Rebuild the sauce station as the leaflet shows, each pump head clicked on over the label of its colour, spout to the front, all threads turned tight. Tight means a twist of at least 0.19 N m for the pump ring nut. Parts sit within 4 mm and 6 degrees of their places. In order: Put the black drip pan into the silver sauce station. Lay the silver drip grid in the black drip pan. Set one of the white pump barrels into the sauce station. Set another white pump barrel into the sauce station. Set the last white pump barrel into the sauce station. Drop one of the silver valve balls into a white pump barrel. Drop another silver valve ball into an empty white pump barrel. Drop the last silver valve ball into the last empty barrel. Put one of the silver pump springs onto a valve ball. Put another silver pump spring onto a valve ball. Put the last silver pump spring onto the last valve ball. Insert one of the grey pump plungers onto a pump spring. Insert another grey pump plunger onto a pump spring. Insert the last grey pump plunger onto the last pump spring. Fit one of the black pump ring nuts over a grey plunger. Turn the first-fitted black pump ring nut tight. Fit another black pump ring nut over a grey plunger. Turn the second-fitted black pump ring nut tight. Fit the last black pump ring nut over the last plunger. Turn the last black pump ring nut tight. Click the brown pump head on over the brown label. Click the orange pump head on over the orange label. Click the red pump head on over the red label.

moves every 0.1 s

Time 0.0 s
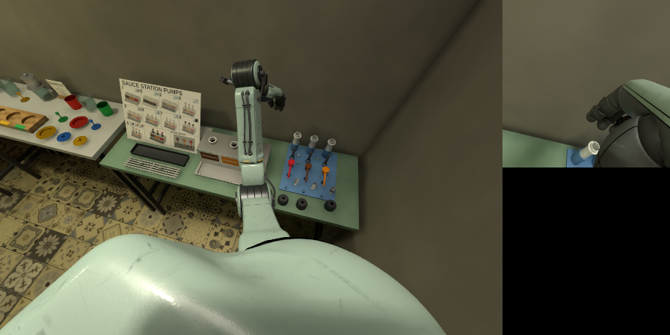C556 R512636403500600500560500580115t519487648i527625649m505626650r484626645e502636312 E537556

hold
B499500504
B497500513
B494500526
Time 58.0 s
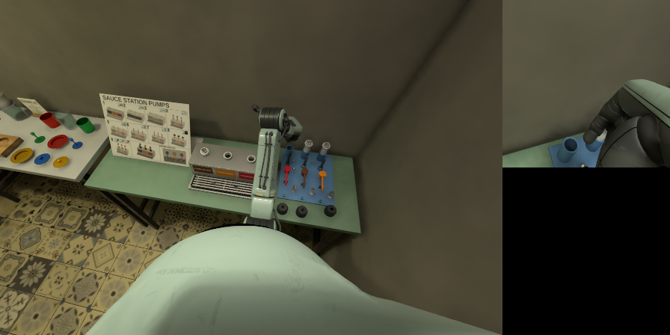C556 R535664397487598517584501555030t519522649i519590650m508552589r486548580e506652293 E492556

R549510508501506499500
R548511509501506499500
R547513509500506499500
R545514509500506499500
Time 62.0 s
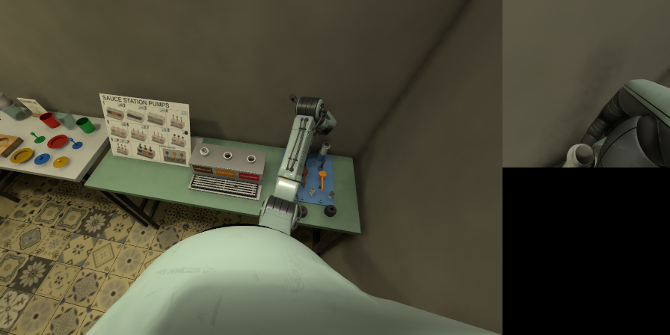C556 R567661405492598519591500541017t519531648i520581650m508554576r486551568e520643304 E492556

R479457493500499500500
R467466490500498500500
R457481488499497500500
R451493488499497501500
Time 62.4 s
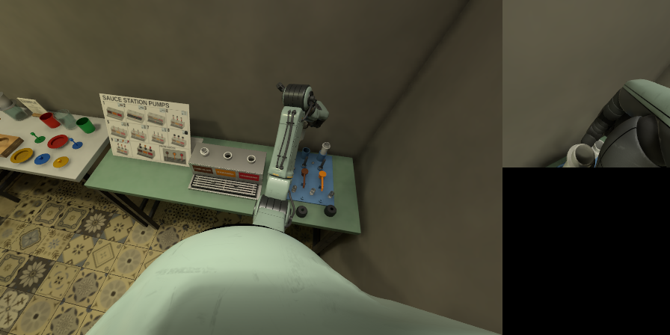C556 R552648401491598519590499544017t519531648i520581650m508554576r486552568e515643305 E492556

R448499488499497501500
R447501488499496501500
R448501487499496500500
R448501487499497500500
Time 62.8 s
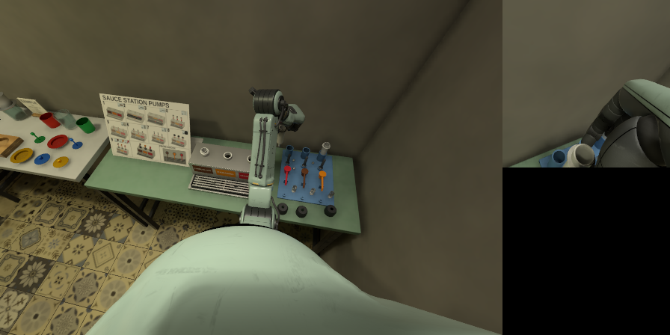C556 R529648395491598519587499548017t519531648i520581650m508554576r486552568e505648300 E492556

R448501487499497501500
R448500488499496501500
R448500488500496501500
R448501487500496501500
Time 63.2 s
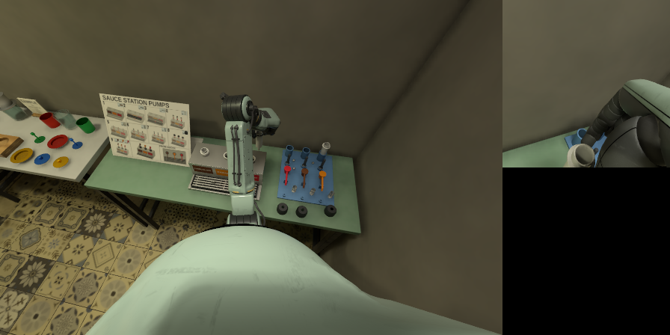C556 R506648390489598519585499553017t519531648i520581650m508554576r486552568e495650296 E492556

R447501487499497500500
R448501489499497500500
R450503493499497501500
R454505497499498501500
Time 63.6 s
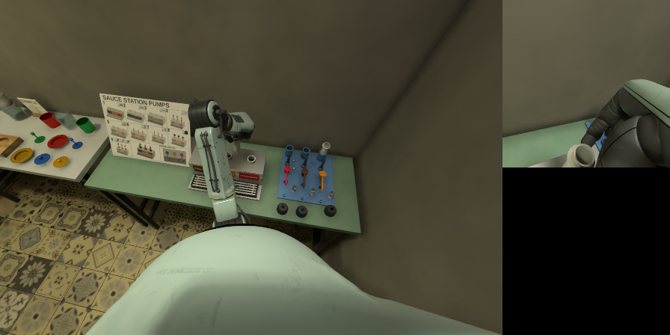C556 R484649386489598518583499556017t519531648i520581650m508554576r486552568e486651293 E492556

R465505501
R477504503
R490502502
hold
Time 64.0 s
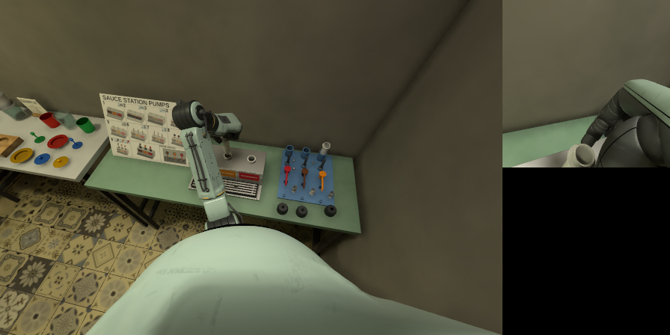C556 R475650386489598517583500556017t519531648i520581650m508554576r486552568e481650293 E492556

R500500500
R500500500
R500501500
R500508500501500500500
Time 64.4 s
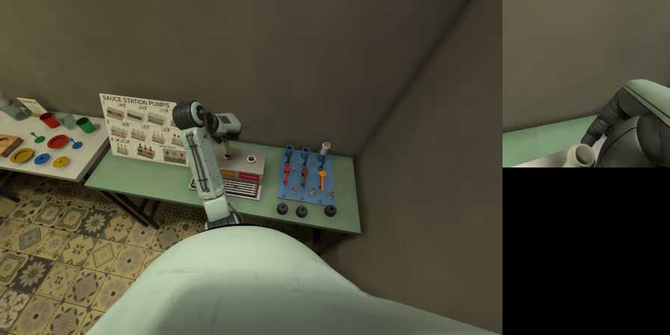C556 R475651386488598517583500556017t519531648i520581650m508554576r486552568e481650293 E492556

R499516500
R499518499
R500515500501500500500
R500514500
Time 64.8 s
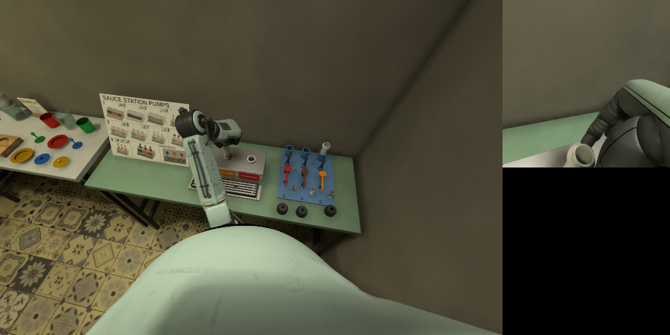C556 R475658386488598519583499556017t519531648i520581650m508554576r486552568e482653289 E492556

R500516500
R500521500
R500527500
R500529499
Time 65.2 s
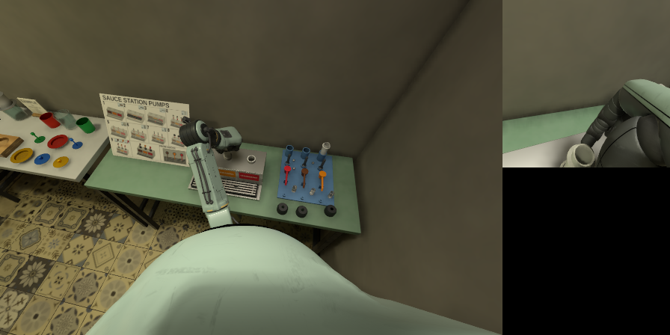C556 R475669386488598518583499556017t519531648i520581650m508554576r486552568e484655285 E492556

R500528499
R500522499
R500514500
R500507500
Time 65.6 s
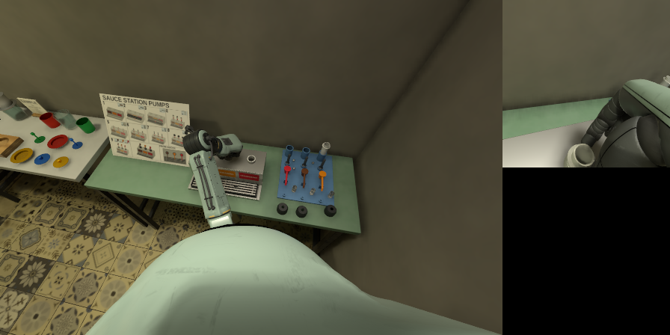C556 R475677386488598519583499556017t519531648i520581650m508554576r486552568e485657281 E492556

hold
hold
R500501500t501504499i501495499
Rt500501500i500499500
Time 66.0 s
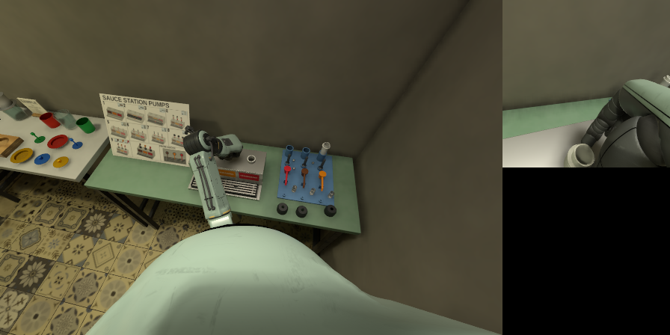C556 R475677386488598519583499556017t519531648i520581650m508554576r486552568e485657281 E492556

Rt500499500i500501500
hold
Rt500499500i500501500
Rt500499500i500501500
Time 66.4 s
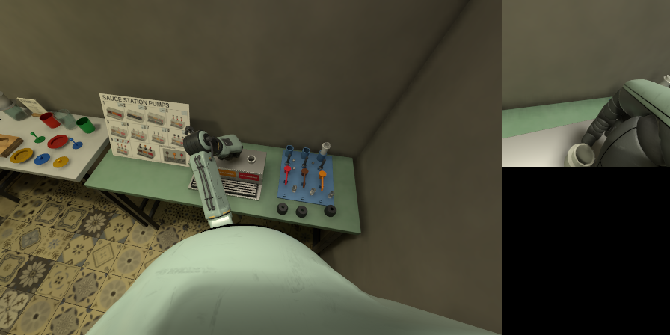C556 R475677386488598519583499556020t519530648i520584650m508554576r486552568e485657281 E492556

Rt500495500i500505500m500500501r500500501
Rt500494500i499506500m500499506r500498505
Rm500498509r500499506
Ri500501500m500498509r500499506
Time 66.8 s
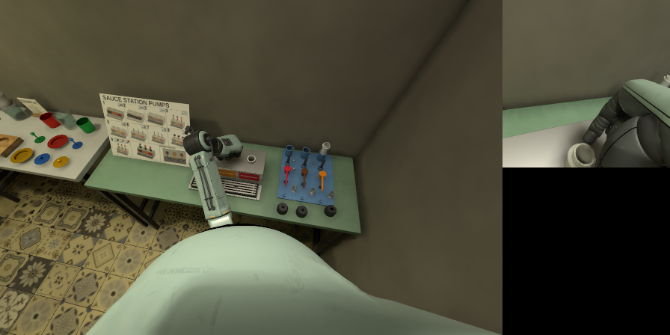C556 R475677386488598519583499556027t519524648i519589650m508552583r486551573e485657281 E492556

Rm499500507r500499506
Rr500498505
R500494500m500500503r500498504
R500483500m500500502
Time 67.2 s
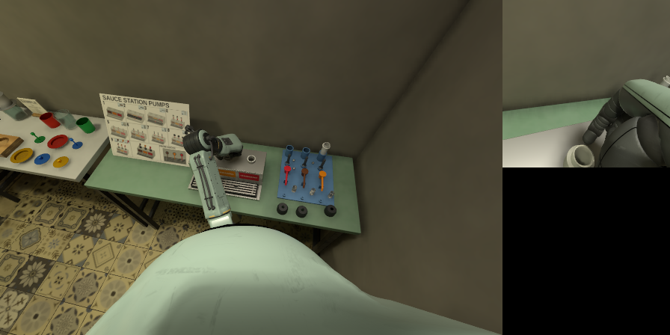C556 R475675386488598519583499556028t519524648i520589650m508552589r487549579e485657281 E492556

R506475500
R518473501r500500501
R532479503
R544488504
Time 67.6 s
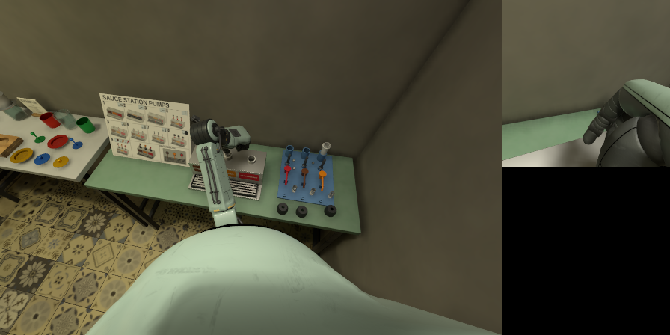C556 R485665387488598519583499556028t519524648i520589650m508552589r487548580e487656285 E492556

R551495504
R554497503
R553496503500500499500
R553496504
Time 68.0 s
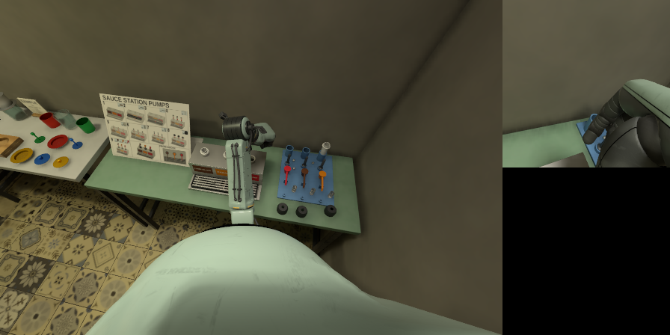C556 R509664389488598518582499557028t519524648i520589650m508552589r486548580e495656285 E492556

R553496504
R553496504
R553497504
R553499504
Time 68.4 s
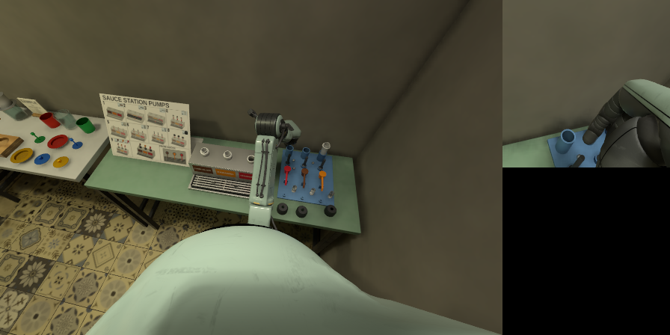C556 R530662390488598518582499557028t519524648i520589650m508552589r486548580e504655288 E492556

R552500505t500498500i500501500
R552503506
R552506507500503500500
R552508508500506500500
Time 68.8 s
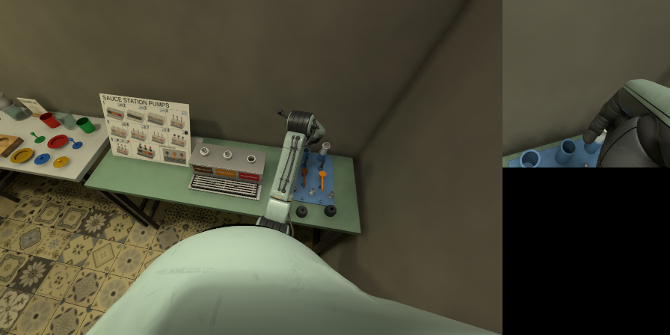C556 R553664393488598518583500556030t519522648i520590650m508552590r486548580e514652291 E492556

R551510509500507499500
R550513510500507499500
R548514510500507499500
R545514510501506499500
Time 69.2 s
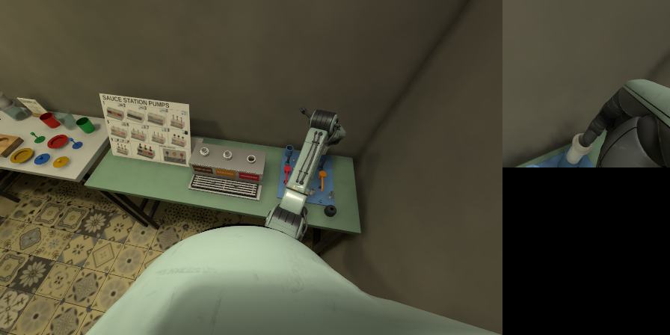C556 R578670397490598518589501546030t519522648i520590650m508552590r486548580e523647296 E492556

R538512509501505499500
R527509506500504499500
R515505503
R505502501501501499500
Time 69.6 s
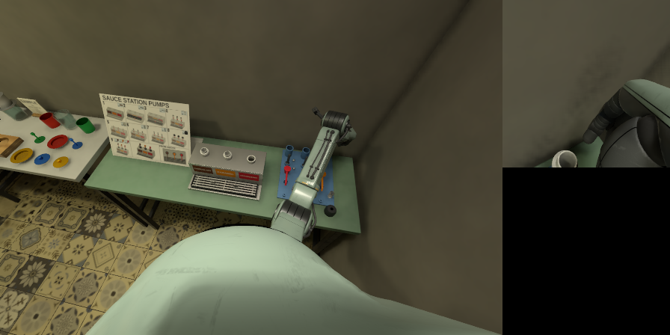C556 R589673399491598518591501542030t519522648i520590650m508552590r486548580e529643300 E492556

R500500501501501499500
hold
hold
hold
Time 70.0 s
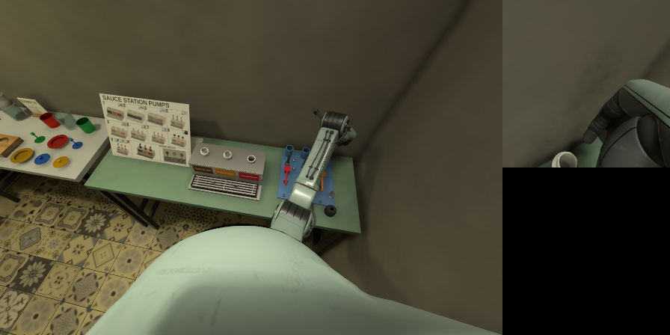C556 R589673400492598519591500542030t519522648i520590650m508552590r486548580e529643299 E492556

R497508505
R496516509
R497519507
R499517503
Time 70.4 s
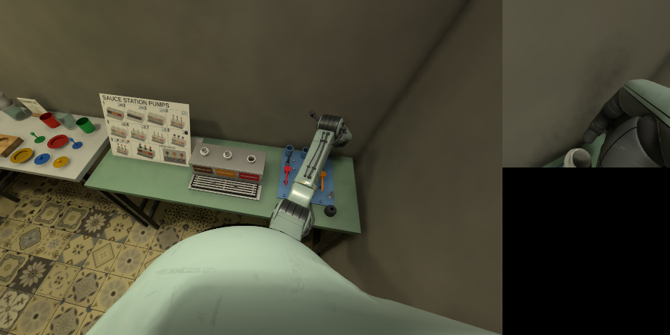C556 R588680402491598519591500542030t519522648i520590650m508552590r486548580e528643300 E492556

R499510500
hold
R500500500
Rt501502500i500497499
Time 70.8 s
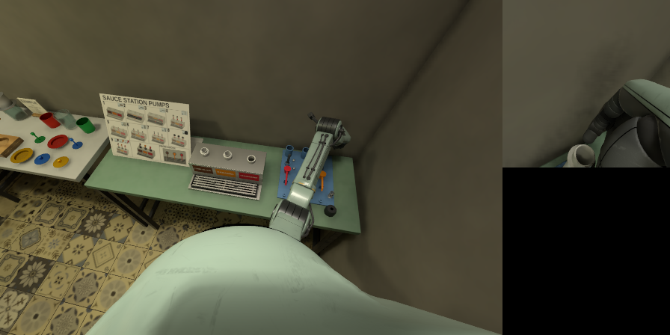C556 R587682403492598519591500542030t519522648i520590650m508552590r486548580e528643300 E492556

Rt500505500i500494500
Rt500509500i500491500
Rt500511500i501489500
Rt500510500i500494500
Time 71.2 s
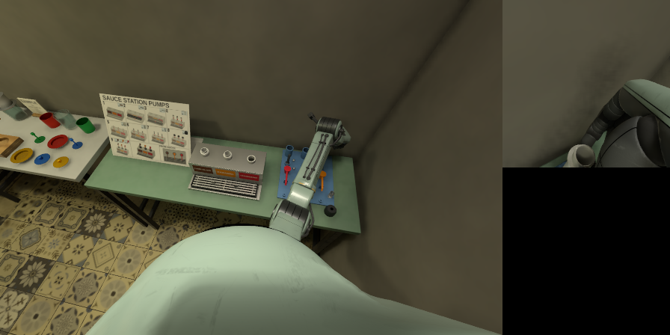C556 R587682403492598519591500542018t519530649i520582650m508552590r486548580e528643300 E492556

Rt500499500i500498500
Rt500502499i500494498m500500499r500500499
Rt500505498i501490497m500500496r500500496
Rt501507498i501492498
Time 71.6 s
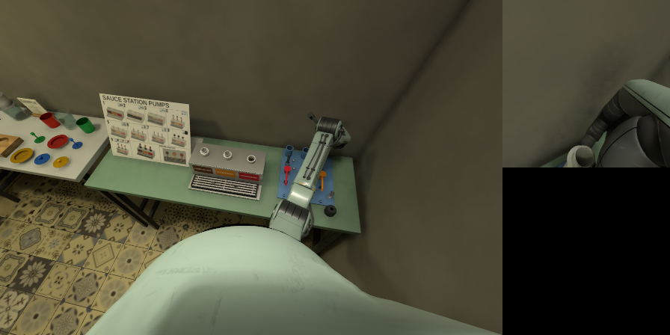C556 R587682403492598519591500542018t519529649i520579650m508552587r487549577e528643300 E492556

Rt501509498i501493499m500500496r500500496
Rm500500496r500500497
Ri501492499m500500496r500500497
Ri501492498m500500496r500500497
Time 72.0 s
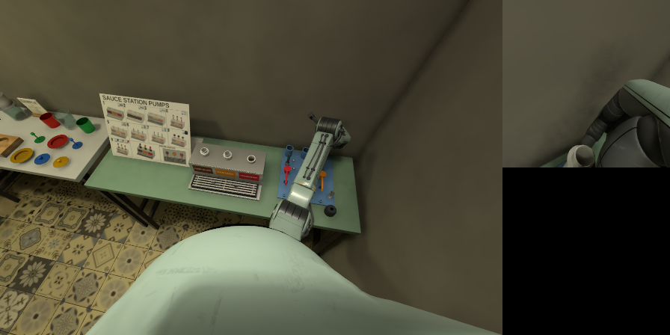C556 R587682403492598519591500542017t519530648i520580650m508552583r487549574e528643300 E492556

R500498499m500500496r500501497
R500489499
R500479500m500500497r500501497
R500469501m500501497r500501497
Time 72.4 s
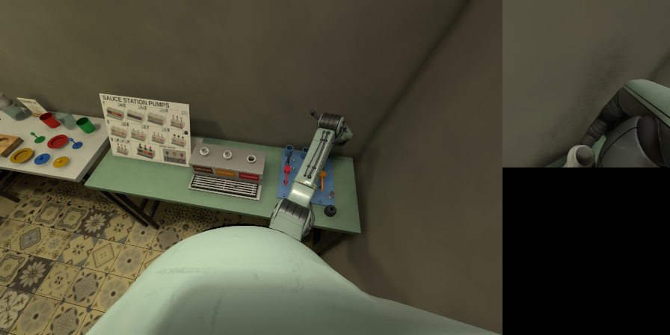C556 R588675402492598519591499542017t519530648i520580650m508553578r486550570e528643300 E492556

R499463500
R496458498
R492456496m500501499r500502499
R484457493
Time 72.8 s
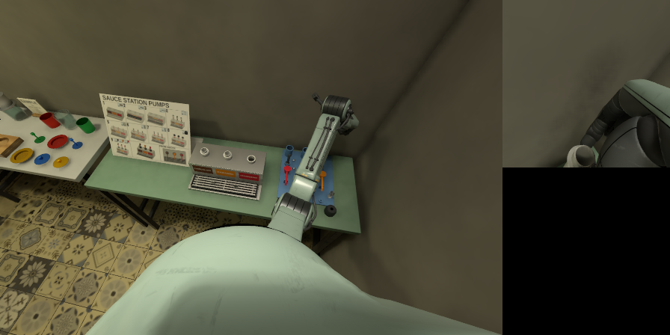C556 R585657401492598520591499542018t519530648i520580650m508554576r486551568e529640304 E492556

R474463490499498501500
R462478488499497501500
R454492487499497500500
R450499487499497500500
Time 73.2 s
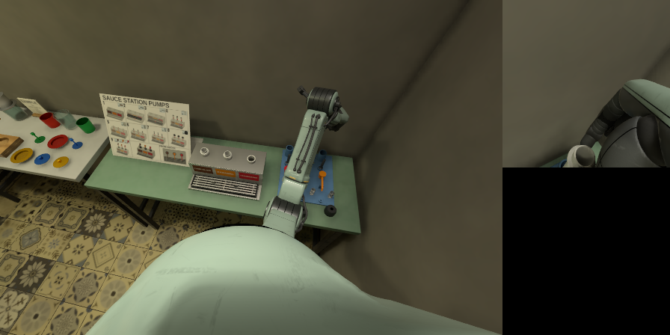C556 R568648396492598519589499545018t519530648i520580650m508554576r486552568e523643303 E492556

R450500486499496501500
R450501486499496501500
R451501486499496501500
R451501487499496501500
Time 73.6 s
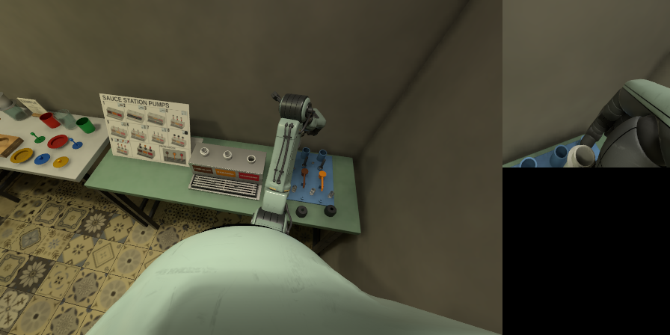C556 R546648390490598519587499550018t519530648i520580650m508554576r486552568e513649297 E492556

R450500487499497500500
R450500486499497500500
R450501486499496501500
R450501487499496501500
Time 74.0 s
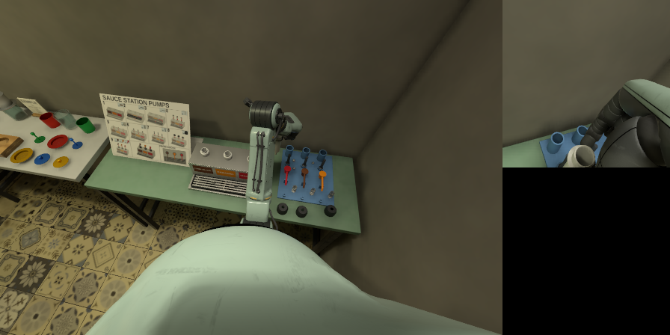C556 R527648384490598518585499553018t519530648i520580650m508554576r486552568e504653292 E492556

R451501488499497501500
R453504492499497501500
R456506498
R467506501
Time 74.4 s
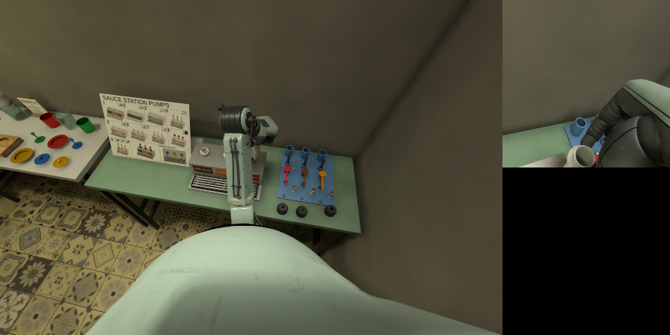C556 R505650381488598517583500556018t519530648i520580650m508554576r486552568e495654289 E492556

R479504502
R490502502
R497501501
hold
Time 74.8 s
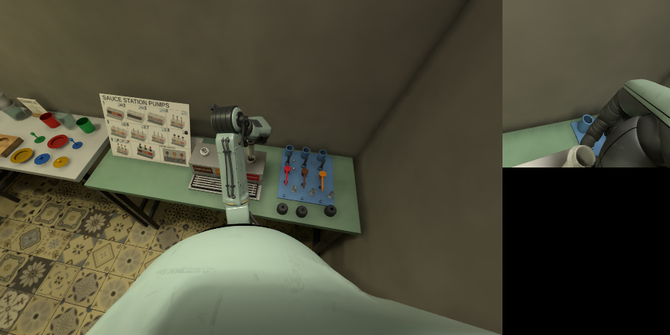C556 R501650382488598517583500556018t519530648i520580650m508554576r486552568e493654289 E492556

hold
R499508500499500499500
R499516500499500498500
R500518500
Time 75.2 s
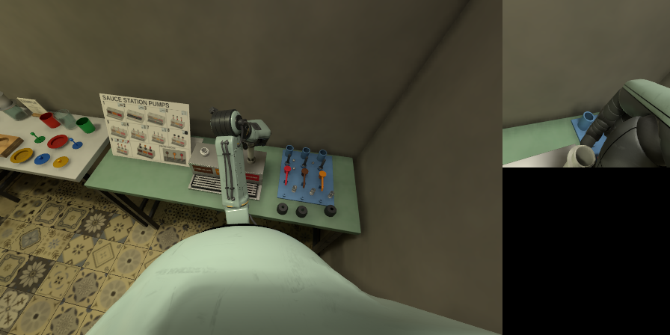C556 R501655382490598516583500557018t519530648i520580650m508554576r486552568e493655287 E492556

R500515500500500499500
R500514500
R500515500
R500521500
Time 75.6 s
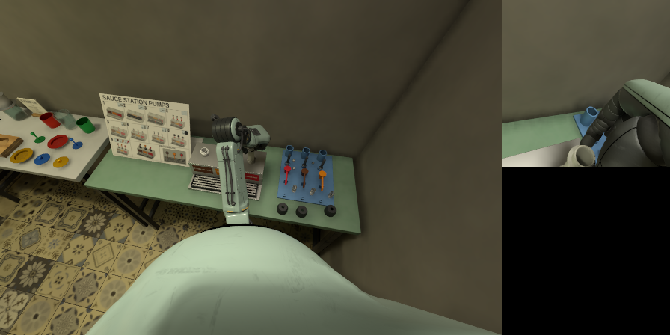C556 R501662382490598516583499556018t519530648i520580650m508554576r486552568e493657284 E492556

R500527500
R500529500
R500528500
R500522500
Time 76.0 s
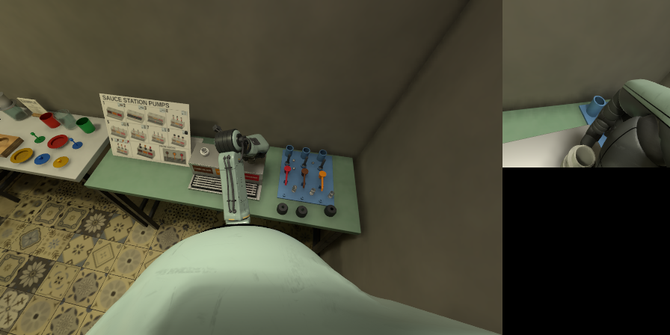C556 R501675382490598515583499556018t519530648i520580650m508554576r486552568e494659278 E492556

R500514500
R499507500
hold
hold
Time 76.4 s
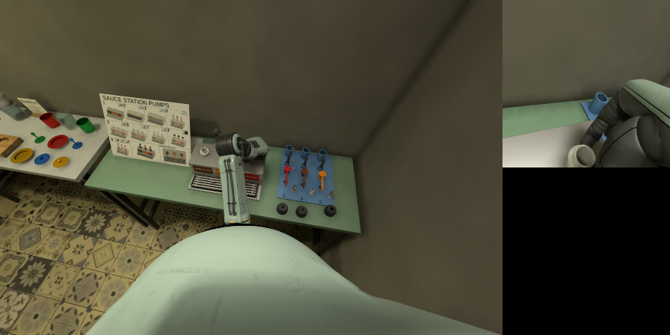C556 R501677382490598516583499556018t519530648i520580650m508554576r486552568e494660276 E492556

R500501499t501506499i501494499
Rt500502500i500498500
Rt500499500i500501500
hold
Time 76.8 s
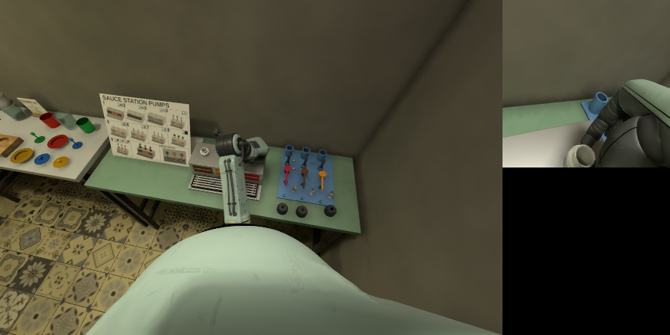C556 R501677382490598516583499556020t519529648i520582650m508554576r486552568e494660276 E492556

Rt500499500
Rt500499500i500501500
Rt500497500i500502500
Rt500495500i499507500m500499504r500498503
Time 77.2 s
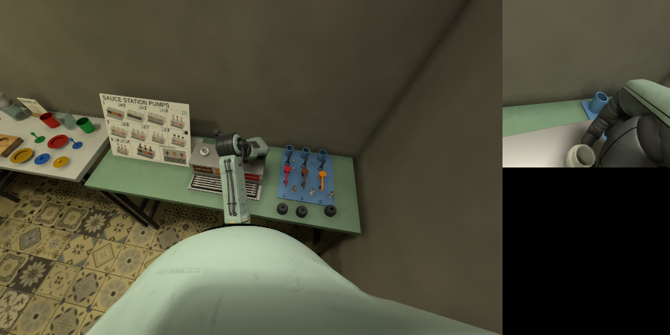C556 R501677382490598516583499556023t519527648i520584650m508554576r486552568e494660275 E492556

Rm500498508r500497507
Rm500498509r500497508
Ri500501500m500499508r500498508
Rm500500506
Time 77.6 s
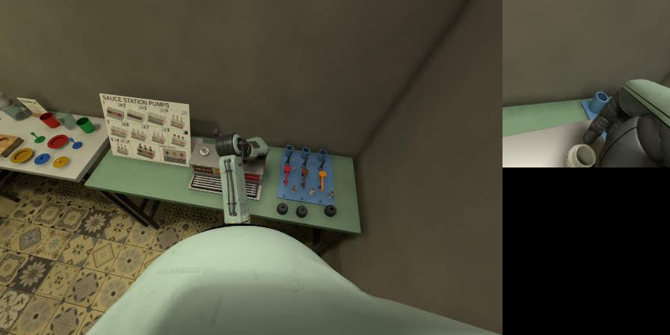C556 R501677382490598516583499556028t519524648i519589650m508552586r487548577e494660275 E492556

R500498500m500500503r500500503
R500493500m500501502r500500502
R500487500
R500481500
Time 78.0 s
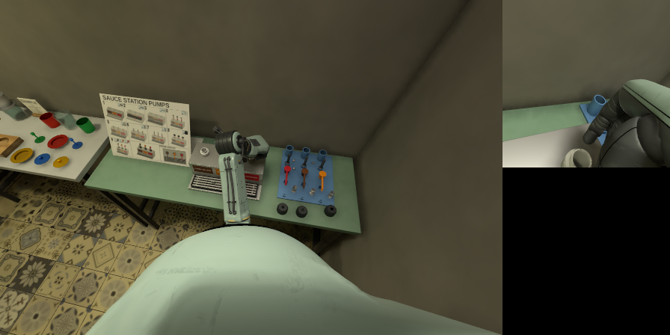C556 R501674382490598516583499556028t519524648i519589650m508552589r487548580e494660277 E492556

R500478500m500500501
R500482500
R500488500
R500494501
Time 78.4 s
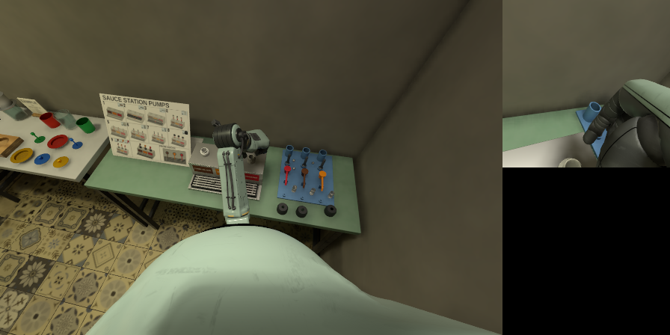C556 R501667382490598516583499556028t519524648i519589650m508552589r487548580e493658280 E492556

hold
R500500500
hold
hold
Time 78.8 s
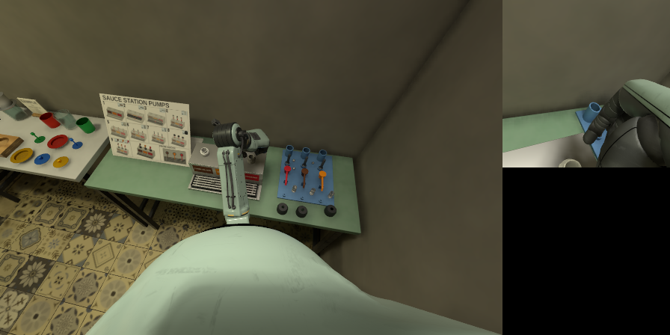C556 R501666382490598516583499556028t519524648i519589650m508552589r487548580e493658281 E492556

Rt500496501i500505501
Rt500485502i499517501
Rt500473501i500524500
Rt500470499i500529498
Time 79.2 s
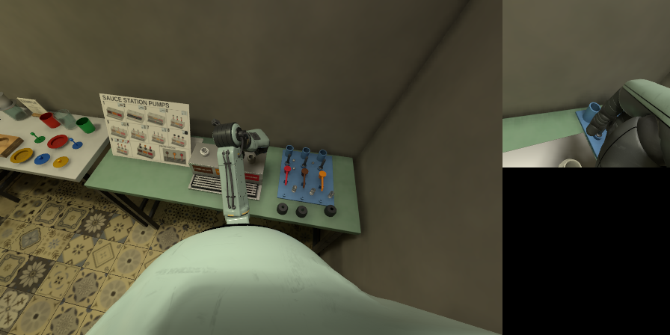C556 R501666382490598516583499556050t519510650i519605651m508552590r487548580e493658281 E492556

Rt500477497i501520497
hold
hold
hold
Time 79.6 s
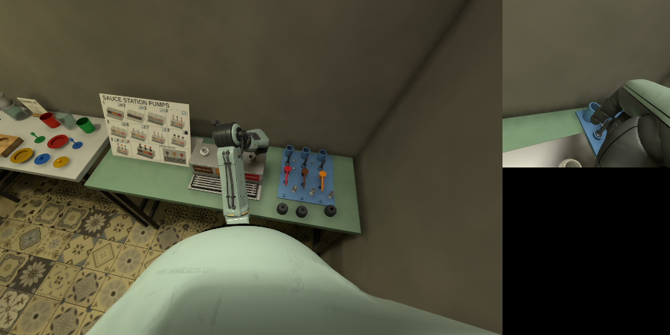C556 R501666382490598516583499556083t519487647i520625648m508552590r487548580e493658281 E492556

R506501503499503500500t501501501i500493502
R513501507499508501500t500505501i500490501
R520502511498512501500t500509501i500487501
R525503514498515501500t500511501i500489500
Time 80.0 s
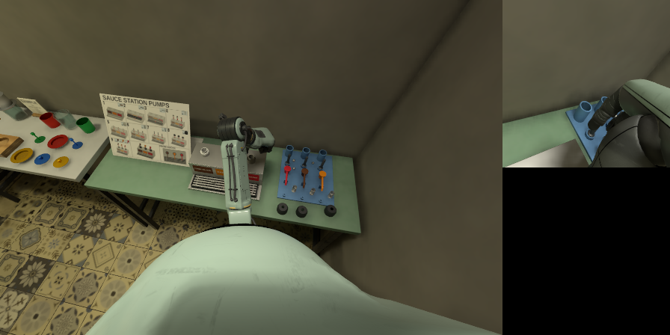C556 R508667385491599515590502545071t519492648i520613650m508552590r487548580e494656285 E492556

R528504516498517501500t500510501i500490500
R529503516498518501500t500507499i500490499
R528503515497518501500t500505499i500489493
R529504515497517501500t500507499i501489487
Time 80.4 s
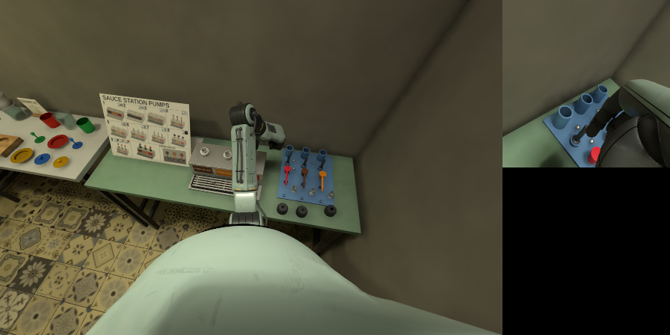C556 R519669391492599513597505522055t519502649i520600648m508552590r487548580e497650296 E492556

R528505514498517501500t500509499i502490483
R527506513498518501500t500510495i502491487
R526509511498517501500t501510488i501497493
R526512510498516500500t502511482i501497498
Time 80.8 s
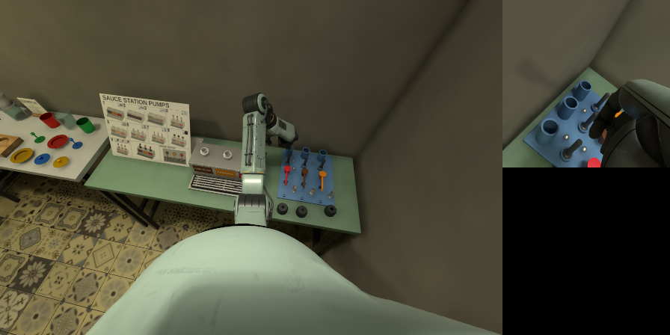C556 R531672397493599511600507495036t520515644i522588630m508552590r487548580e501643307 E492556

R528518508498513500500t502510485i500498500
R531524507499508500500t500507494i500499500
R531530504t499500503i500497500m500500498r500500499
R528532501t500498500i500499500m499500500r500501500
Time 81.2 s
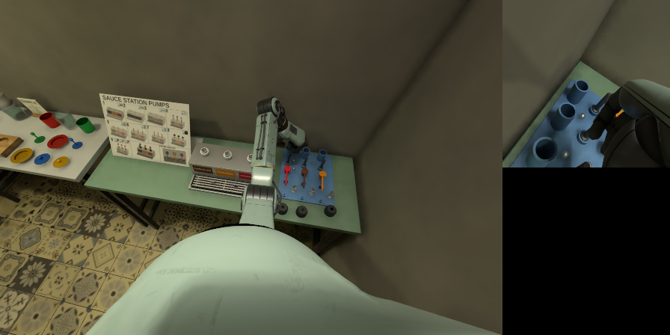C556 R546684400494599509598507481027t521523633i522586630m508552589r487548579e506638312 E492556

R520526499501500500500t501501497r500501500
R512518498t501503496m500500501r500500501
R505509498t501504498
R501503499t500501499i500499500
